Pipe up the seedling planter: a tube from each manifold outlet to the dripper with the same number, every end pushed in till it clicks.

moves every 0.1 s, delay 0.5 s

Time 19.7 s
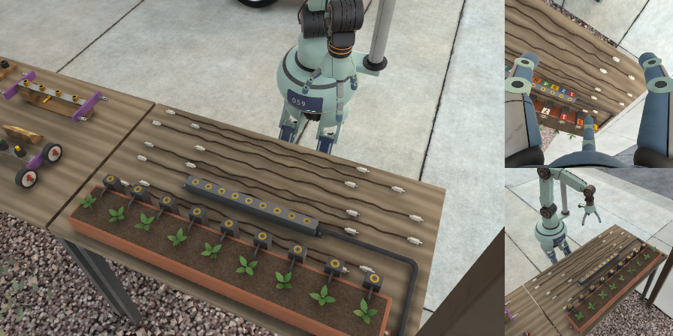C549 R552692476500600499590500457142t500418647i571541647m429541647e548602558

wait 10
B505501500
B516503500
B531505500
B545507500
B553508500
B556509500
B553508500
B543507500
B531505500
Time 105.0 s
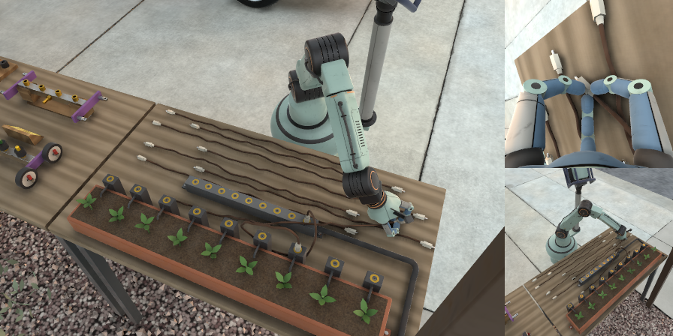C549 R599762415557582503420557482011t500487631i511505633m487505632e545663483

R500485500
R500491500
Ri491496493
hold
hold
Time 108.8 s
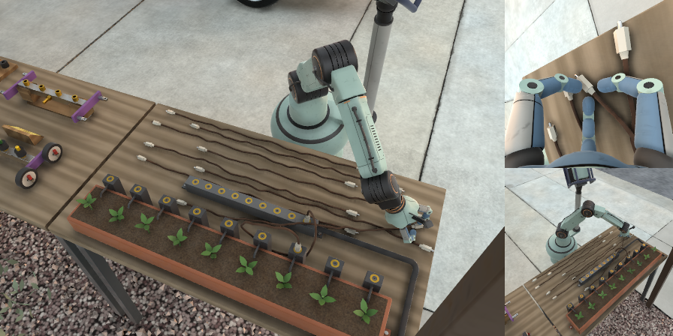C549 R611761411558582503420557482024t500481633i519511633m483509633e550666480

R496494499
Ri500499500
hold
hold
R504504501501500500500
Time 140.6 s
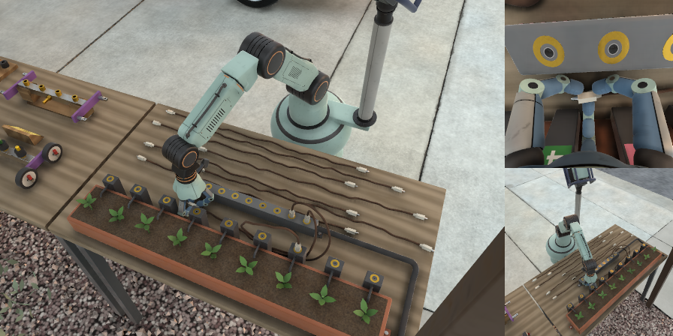C549 R447760433500600500553500415017t500483631i514506631m484509631e502667492

R464499520501494500500m507497497
R463503518500494500500i495501497
R464505517500494500500
R465507516500494500500
R469514514500494500500
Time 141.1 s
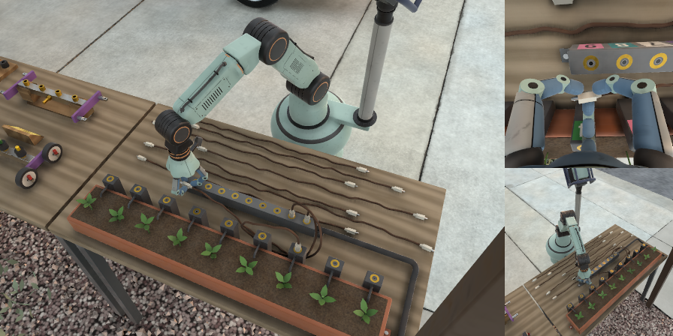C549 R442748444500600500555500417017t500483631i513506631m484509632e505661500

R477521510500495501500
R488524505500496501500
R496523502500497500500m508498496
R500518500
R500513500
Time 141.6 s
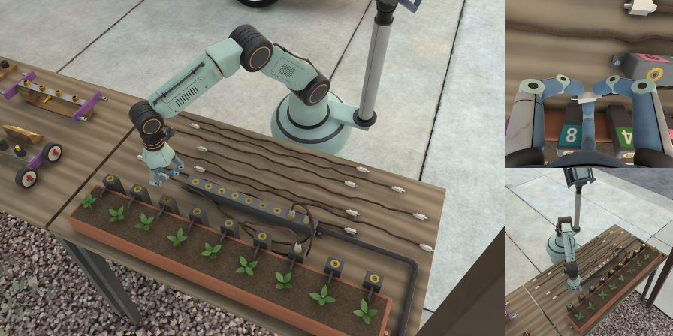C549 R422751455501600500565499424018t500483631i513507631m484509632e494667501

R501506500500500501500
hold
Rm508497495
hold
Ri496501499m506498497
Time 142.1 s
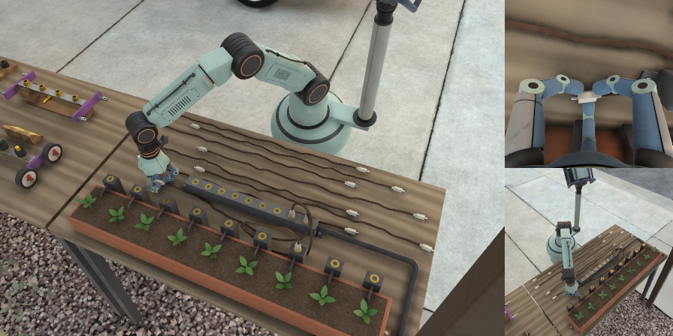C549 R418762457500600500569500428018t500483631i513507631m484509632e488672500

Rt500501500i498500500m502499500
Rt500499500i501500500m499501500
Rt500496500i503502500m497502500
Rt500494500i504503500m496503500
Rt500490501i509506500m493505499
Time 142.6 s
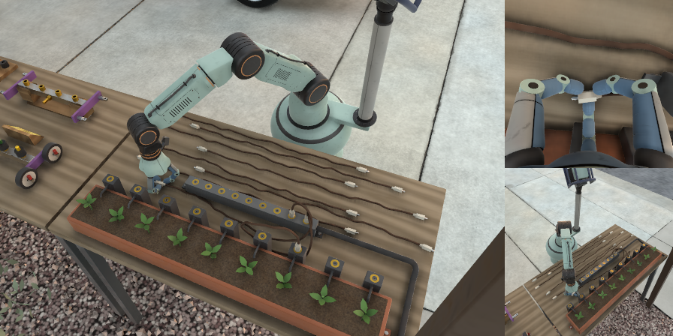C549 R418763457500600500569500428018t500483631i513507631m484509632e488672500

Rt500493501i508505501m495503500
hold
Rm500500501
hold
hold
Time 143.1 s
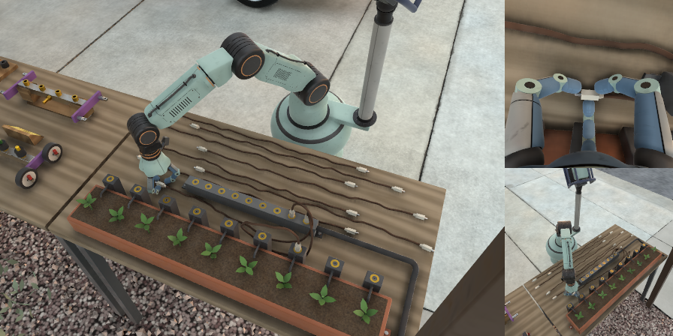C549 R418763457500600500569500428026t500479632i516509631m480511633e488672500

R499499500
R499497500
R500493500
R501488500500499500500
R501487499503495504500
R502488499507491507500
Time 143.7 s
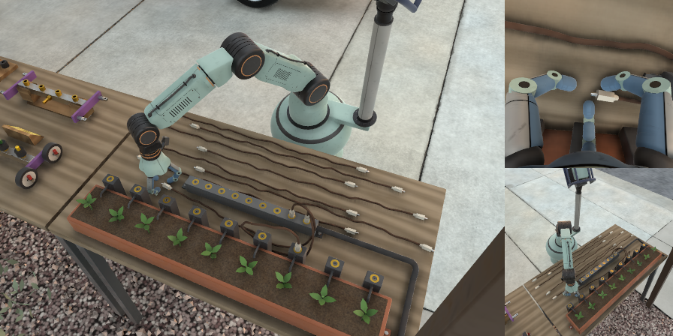C549 R418763457500600500569500428038t500473633i523513632m477513633e488672500

R505491498508488509500
R505493498508487511500
R505495498508487512500
R506495498507487512500
R507496498506487512500
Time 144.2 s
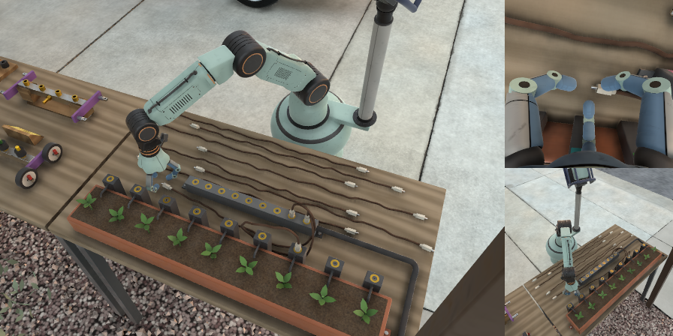C549 R418758457497600502571503430038t500473633i523513632m477513633e490671500

R508497499506487512500
R508497498506487512500
R507497498505487513500
R507497499504488513500
R507498499503489512500
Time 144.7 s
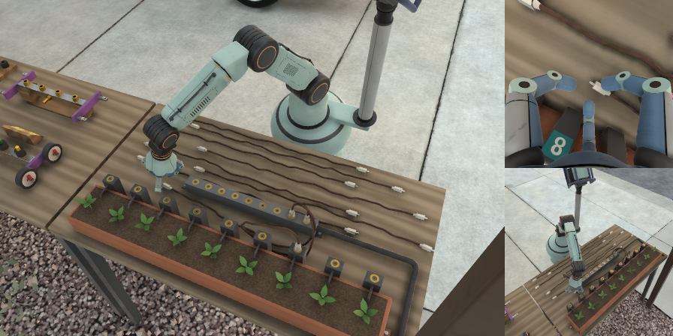C549 R420755456476596514583528451038t500473633i523513632m477513633e499665499

R505499499501492507500
R502499500500498502500
hold
hold
R500503498t500506500i496498500m505497500
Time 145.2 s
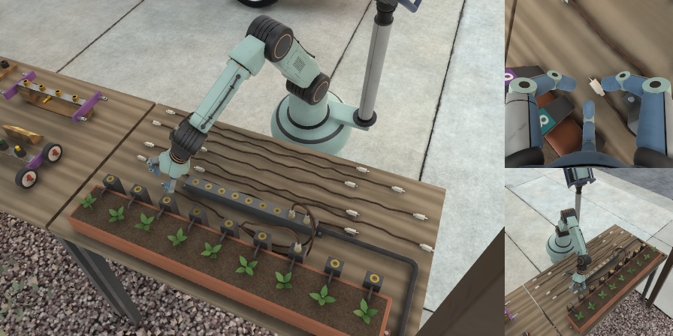C549 R423753455451586515582552476038t500473633i523513632m477513633e509659500

R501506496500501499500
R502508495500502498500i496498500
R501508495t500503500i496498500m504498499
R500507496500501499500t500502500i496498500
R499508497500501499500t500500499i497498499m504498498
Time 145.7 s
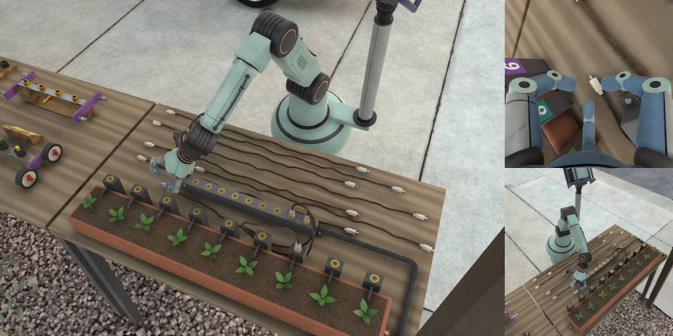C549 R424752455444582513580557482038t500473633i523513632m477513633e511657501

R497508498499501499500t500508495i488493492m513492492
R496507500499501499500t500503499i496497498m504497498
R497507501t500508496i489494494m510494494
R497508501t500497503i506503505m493504505
R498508500
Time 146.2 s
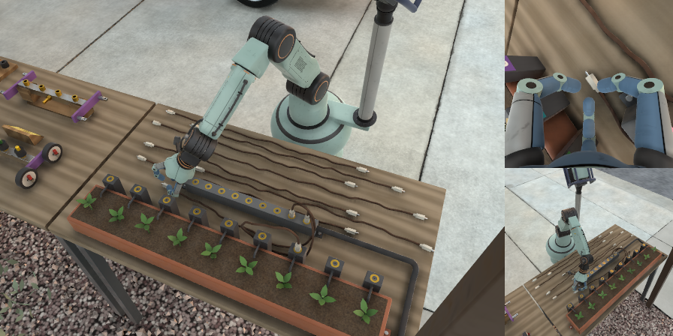C549 R425756453446583514581556480025t500479633i518510632m483510633e509659499

R500507500
R500507501i507506505m494505503
R499504500m498502500
Ri501502500
Ri500501500m499501501
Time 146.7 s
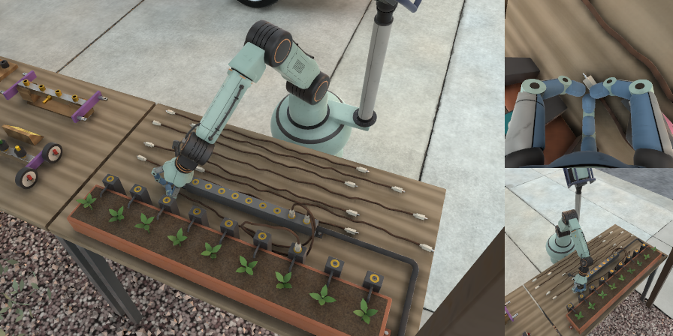C549 R423760452447584514581554478006t500486629i509505628m492504628e507662497

R501501501
R503501505501501500500
R506501510i500501501m499502501
R507501512
R506500511m500503501
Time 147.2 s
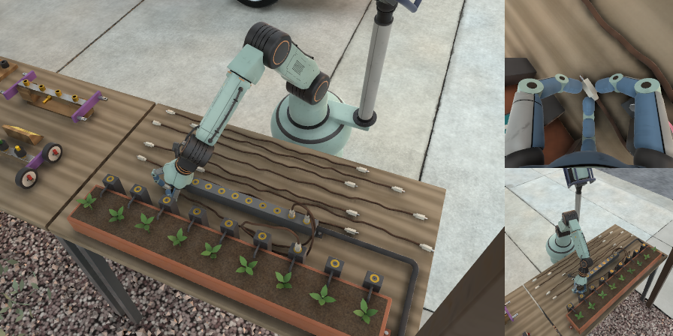C549 R423762452447584514581554478022t500481633i517509632m484509632e506662496

R503494507m501503501
R501487502
R502480498501505501500m501500500
R505478496501510502500m501499499
R507483494501511503500
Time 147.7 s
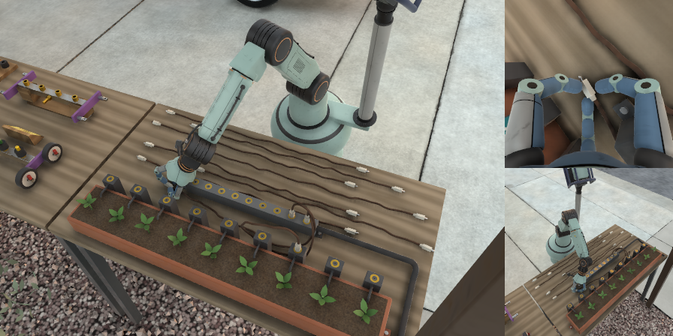C549 R425762456448584514581554478022t500481633i516509632m482508633e508660498

R507488493501509502500m500499499
R505494496
hold
R500500500
hold
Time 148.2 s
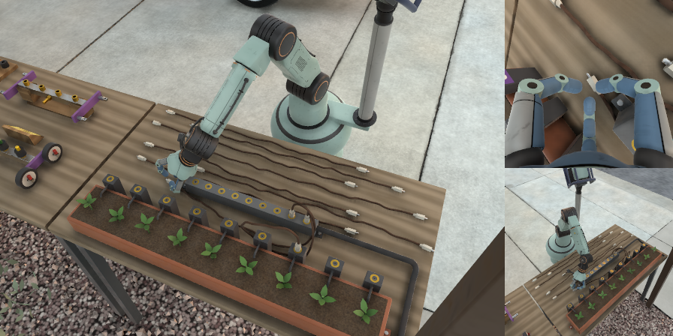C549 R427754457448583519578556473023t500481633i516510633m483511633e510658500

R500502500
R500509501500497501500
R499516501499494501500
R495520502499494500500
R492521503500495500500
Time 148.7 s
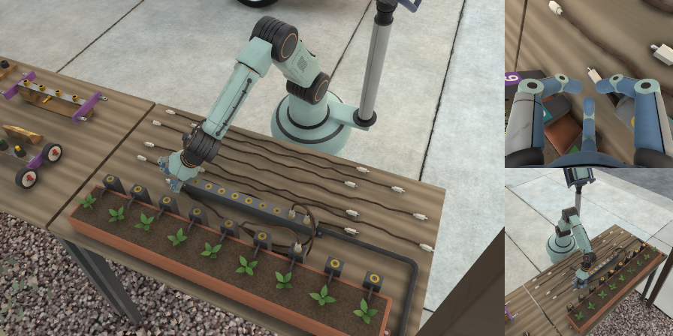C549 R429751455448582524575557467022t500481633i516510633m483510632e511659498

R494517502500497500500
R497511500
R499506500
hold
Ri500501500m500501501
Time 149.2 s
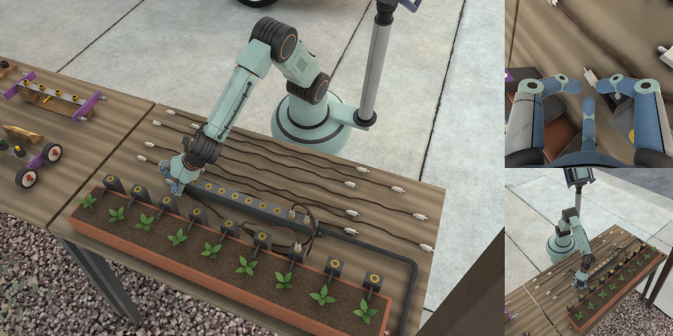C549 R428757455446582520577558471022t500481633i516510633m483510632e510659498

Rm500502501
Rt500505500i495499500m504499501
Ri496499500
Rt500505500i495499500
Rt500499500i500501500m505499500
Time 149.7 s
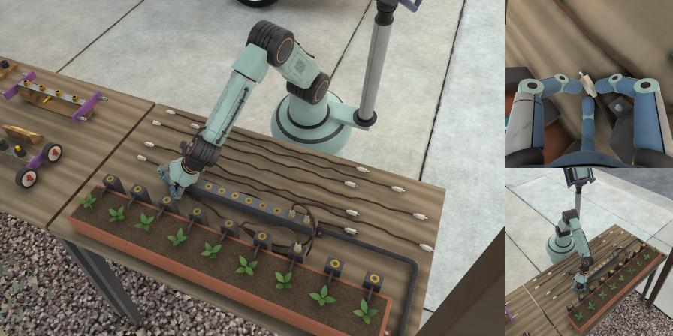C549 R426762456446582518577557473021t500481633i516508633m484508632e508661497

Rm505498500
hold
Rt500502499i496499498m502499498
Rt500504498i494498497m504499496
hold
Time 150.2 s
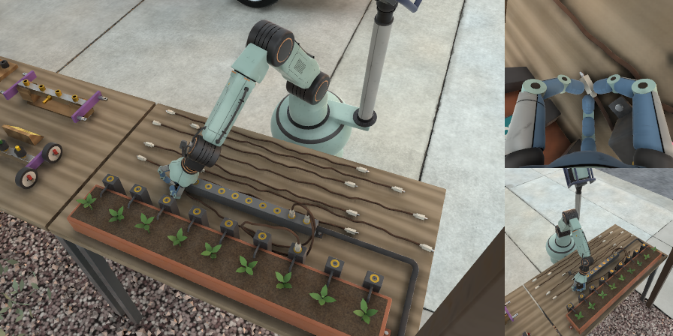C549 R426762456446582518577557473015t500485633i514508633m487507633e508661497

R500499500m504499497
R500496500
R499491500i495498498
R500487500t500502499i494498497m506498496
R500485500t500503499i494497496
R500485500i493497496m507497496
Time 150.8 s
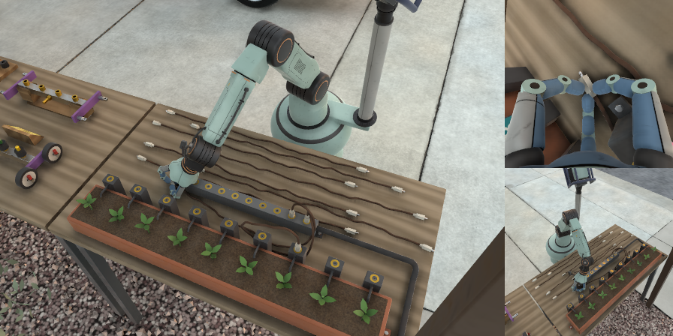C549 R426762456446582518577558473012t500485631i513507632m489505632e508661497

R500491500t500503499i492496495
R500497500t500503499m508497495
Rt500502500i494497497m506498497
Rm507498496
R500498501t500501500i495498497m505499497
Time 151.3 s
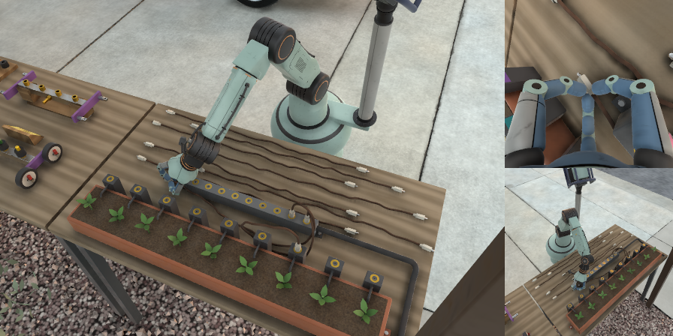C549 R426757456445582518577558474009t500488630i512506632m489505631e510659498

R500491500m506498497
R501483500i495498497
R504474498499504497500
R509466496498508494500t500502500
R515458493496513491500
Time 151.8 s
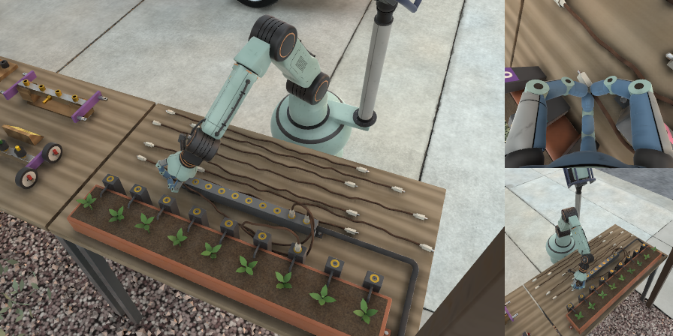C549 R426755456445582519577558473006t500489630i511505632m490504632e510659499

R520453490495518488500i494497497m506498496
R522453490494520487500t500503499i493496496m507497495
R523453489492521487500i492495495m508497494
R523454490491521488500t500503499
R524454490490521488500t500502500
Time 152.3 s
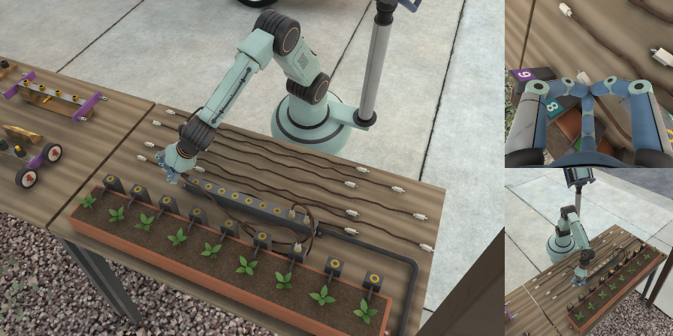C549 R429741455452585521578552465006t500489630i510506632m491504633e513656502

R523456489489521489500m509497495
R522457488488521489500i492497495
R521457486487520490500
R520458483486520491500t500502500m509497494
R519461480486520492500
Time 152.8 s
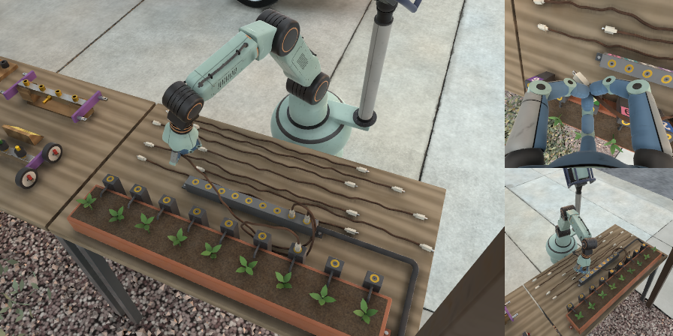C549 R442715448480596519567527431003t500492629i510504632m491503633e512656502

R518461477485520493500
R516462474484520494500
R515463470482519496500t500503499i494497496m507496495
R513466466482518497500i494497496
R510473470485514498500t500502502i497499501m504498500
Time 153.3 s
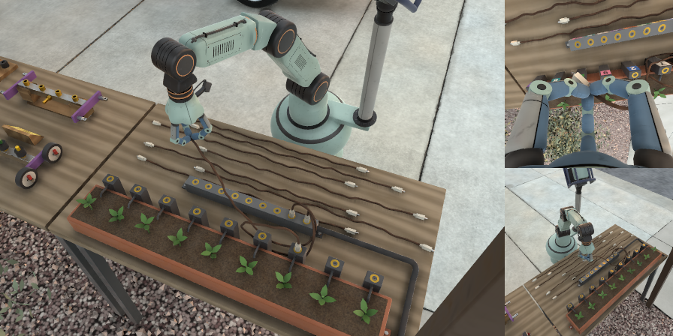C549 R455692439500600497539497408002t500493630i510504633m491503633e510657502

R504487484492507499500t500503502m503499501
hold
R499500500t500502499i496498497m505497496
Rt500502498i495497496m506496495
Ri494497496
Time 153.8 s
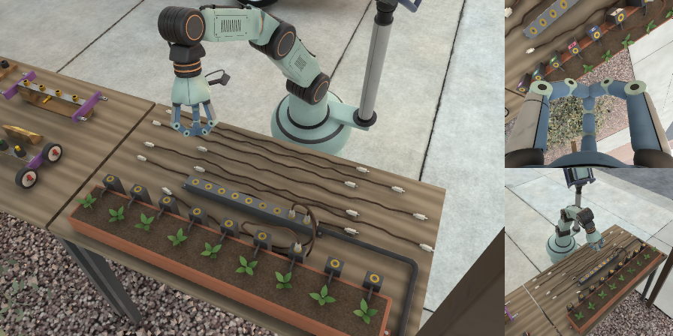C549 R463671422501594466504466406000t500493631i507503631m494503632e510658501

R500500500
R499502501500499500500i495497497m505497496
R495508504501496500500t500497499i500500498m500500497
R490515508502492500500t500490501i508504499m493504499
R485523511504487501500t500486502i511507499m489506499
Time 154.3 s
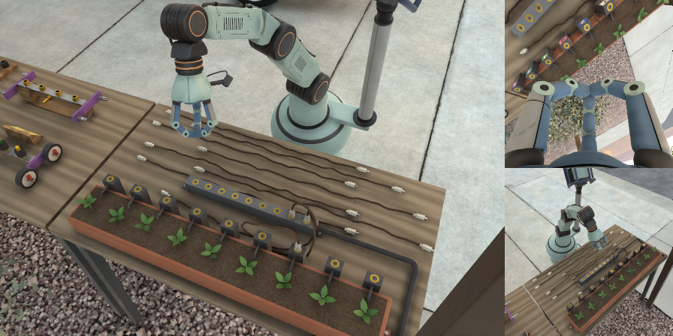C549 R463670420500592462500462408000t500494633i507504634m493504634e510658500

R482529514505482501500t500489501i510506500m490506500
R478534516506478501500t500494499
R477537517506476502500
R476538517506475503500
R477537517506476504500
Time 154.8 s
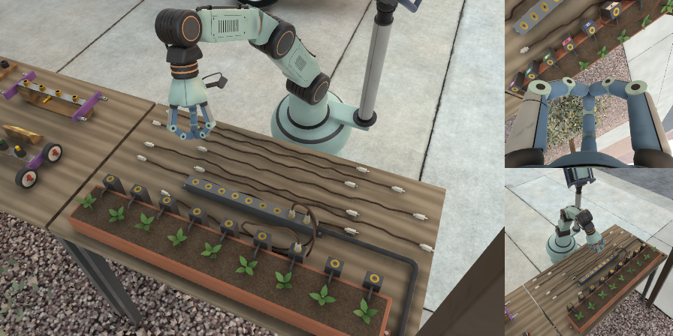C549 R460674422503593464509464407007t500488633i510505632m491505633e509658501

R476538516506476504500
R476538515505475504500
R475538514505475505500
R475538514504475506500
R476538514504476506500
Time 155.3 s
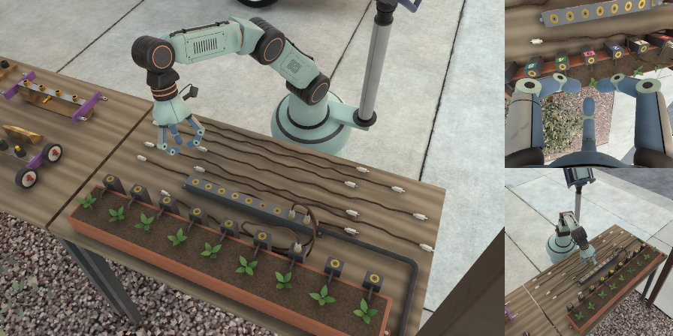C549 R448694432512597478549475416025t500479632i518510633m482510633e502662501

R476538513503476507500
R477539512502475507500
R479540511502475507500
R482540509501477507500
R487539507501479506500
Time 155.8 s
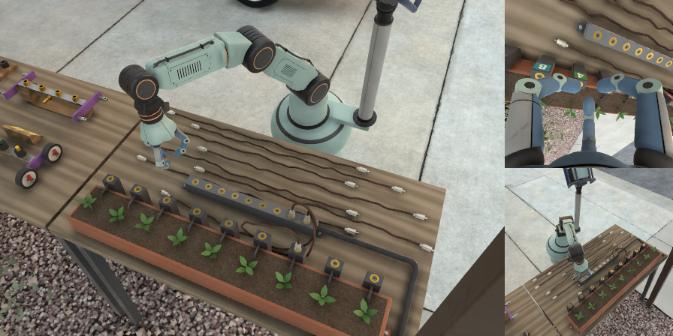C549 R435715441511599493583487446026t500479632i518510633m482510633e496667499

R494533504500483505500
R498528501500487504500
R500521500500492503500
R500514500
R500506500500499501500
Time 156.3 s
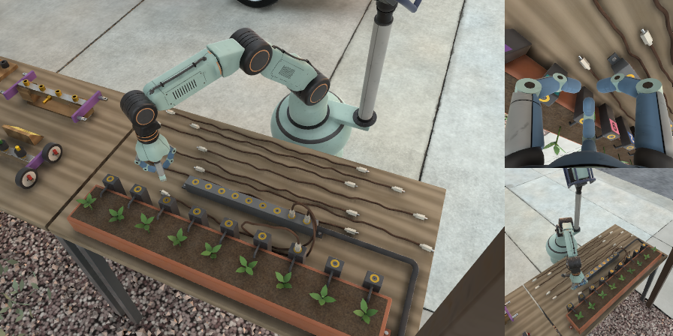C549 R424737448500600499599500488026t500479632i518510633m482510633e493668499

hold
hold
R499504495499501499500
R499510491498502499500
R499517491497503499500
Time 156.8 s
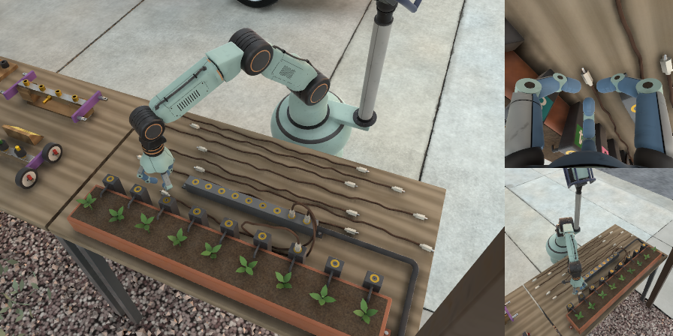C549 R422750448495600500600505506026t500479632i518510633m482510633e494668499

R499522494497503498500
R499522498498502499500
R500520500499501500500
R501515500
R500509500
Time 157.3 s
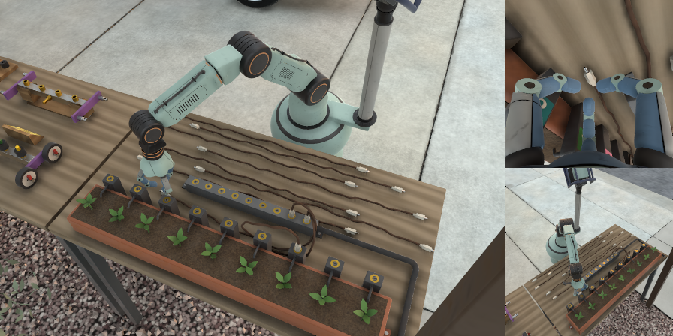C549 R422753446496600498600504504026t500479632i518510633m482510633e493670498

R500504500
hold
hold
R500501500t500506500i496498500m505497500
R500502500
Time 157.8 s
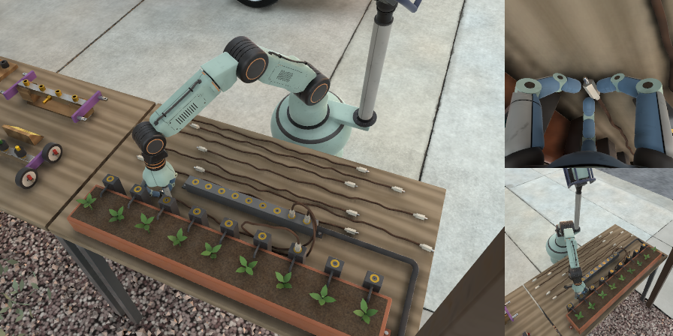C549 R422763445497600495600503501026t500479632i518510633m482510633e491673496

Ri496498500
Rt500499500i499499500m501499499
Rt500501499i496498498m504498497
Rt500503497i493496496m506497495
hold
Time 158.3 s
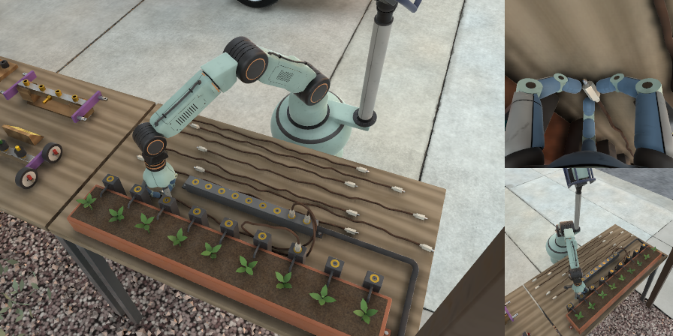C549 R422764445497600495600503501021t500482632i517510632m484509633e490673496

R500500499t500504498m506498497
R500496500t500503499m506499498
R500492502500499500500t500502500i494498497m504500499
R500490509500494500500t500500501i495498497m503501499
R500492516500490500500m503501499
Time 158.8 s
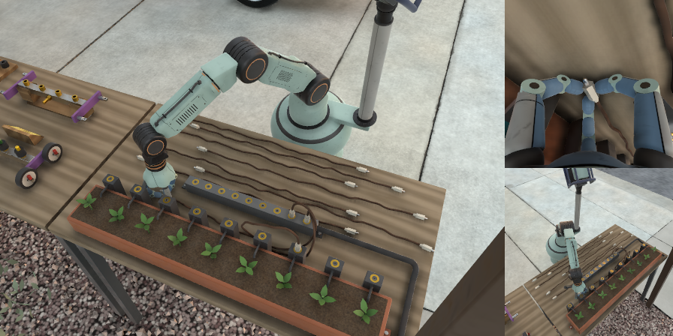C549 R422764445497600495600503501016t500484631i515508632m486507631e490673496

R500495521500487500500t500500499
R501497523500486500500t500501499i494498497m504501499
R501501522500487500500
R500505518500489500500
R500508510500493499500i495498498m505498498
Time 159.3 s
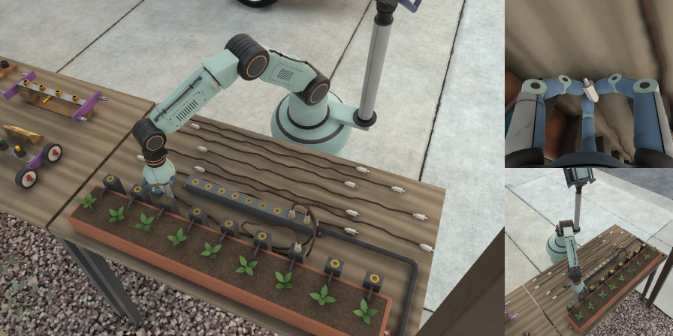C549 R422761447497600495600503507016t500485632i516508632m487507632e491672497

R500508503500497500500
R500505501501499500500t500502500
hold
R500500500500500500500i494497497
hold
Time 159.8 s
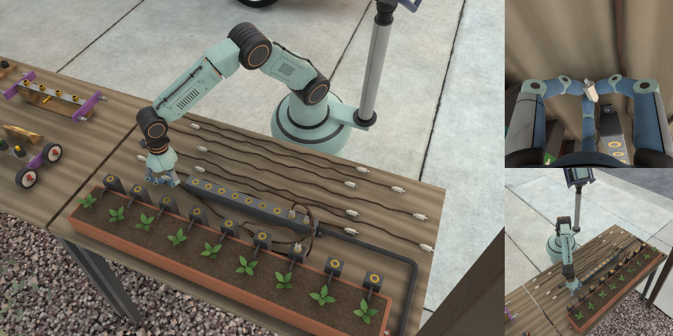C549 R423761458498600494595503530016t500485631i515509632m486507632e493666502

Rt500501499
Rt500498500i497499498m501502499
Rt500491501i503502499m495506500
Rt500487503i507505500m491508501
Rt500489501i508505500m490509501
Ri507504500m491507501
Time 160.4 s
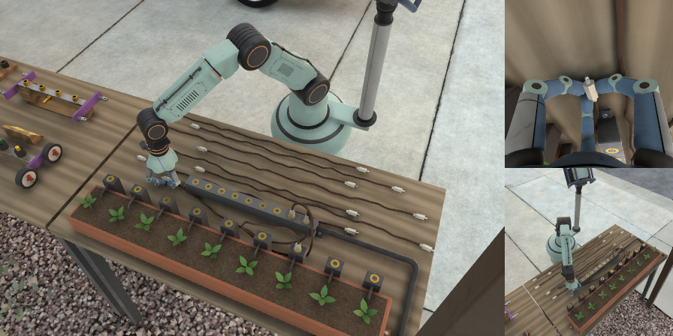C549 R423763458499600495595503531014t500486632i516508633m487505632e493667502

Ri503502500
Ri501500500m499501500
Rm501499500
Rm502499500
hold
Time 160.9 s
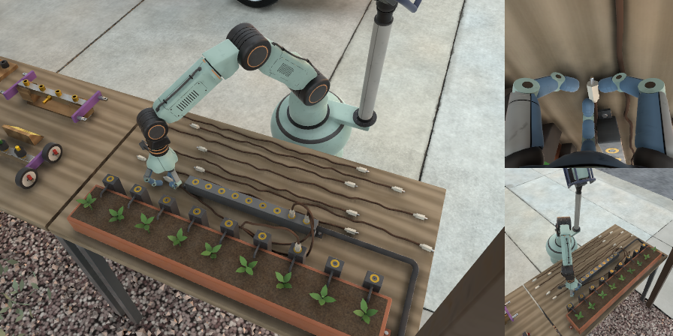C549 R423763458499600495595503531033t500475634i521512633m480511632e493667502

hold
R500498500
R500492500
R500487500500501501500
R502486500499505505500
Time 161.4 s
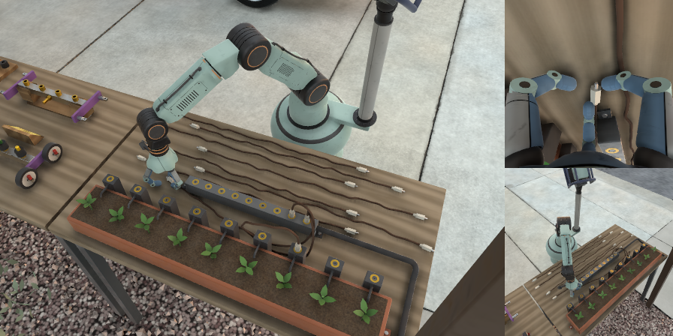C549 R423763458499600495595503531039t500473633i524514633m476514632e493667502

R504488500497509509500
R506491499497512512500
R507493499498513513500
R508495499499513513500
R508496499500513513500
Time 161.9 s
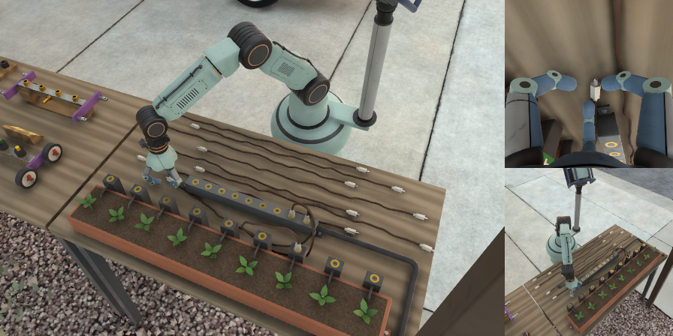C549 R423760459498600495595504531039t500473633i524514633m476514632e494666503

R508497499500513513500
R509498499501513513500
R509498498502513512500
R509498498502513513500
R508498499502513513500
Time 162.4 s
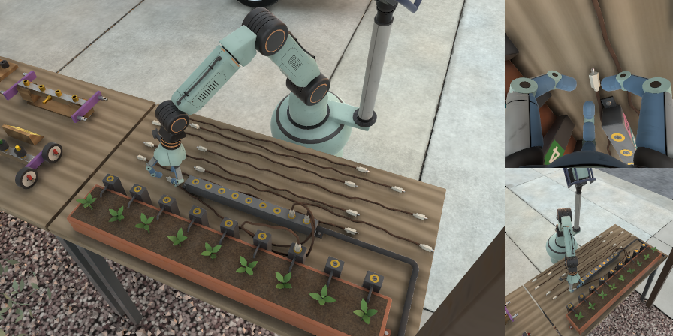C549 R425755458475597494596525509039t500473633i524514633m477514632e505657506

R508498498502512511500
R505499498502508507500
R501500500
hold
hold
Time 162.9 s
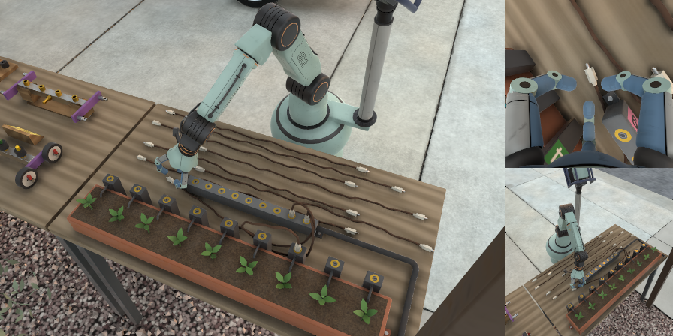C549 R430753457452588506587548487039t500473633i524514633m477514632e513654505

R497502500500502500500t500505500i496498500m504497500
R494504499500505500500
R493505499500507500500i496498500m504497500
R493505499500507500500t500503500i496498500m504498500
R494505500500506500500t500503500i496498500
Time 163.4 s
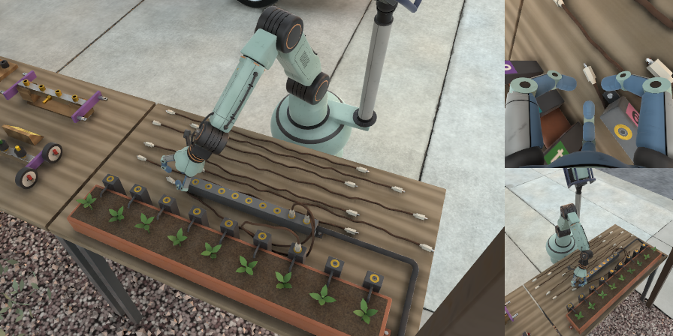C549 R431753457444582515579557479039t500473633i524514633m477514632e515655503

R495506500500506500500t500503500m503499500
R495506500500507500500t500502498i496498498m504498498
R496507500500506500500t500508495i488493492m512493492
R497507500500504500500t500502498i495497497m504497497
R498508501t500506497i491495495m508495495
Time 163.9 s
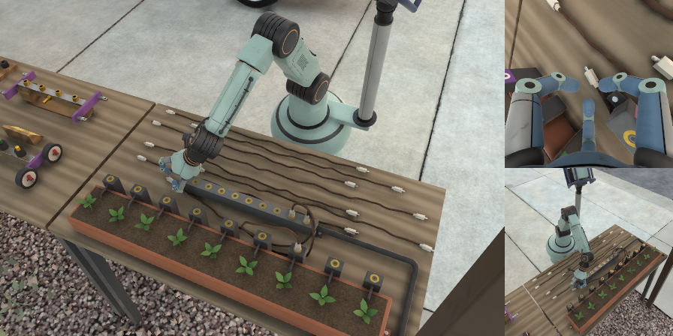C549 R429754457446582520577557472029t500478633i520511633m481511632e512657500

R499508501t500496503i507504505m493504505
R499508500
R500507500
R500507500m497502502
hold
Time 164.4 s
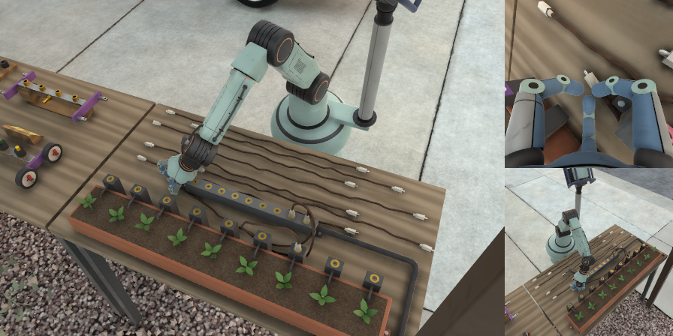C549 R426758458449582525574557464010t500485629i510506628m490506628e508661497

hold
hold
Rm499502501
Rt500505500i496499500m504499501
hold
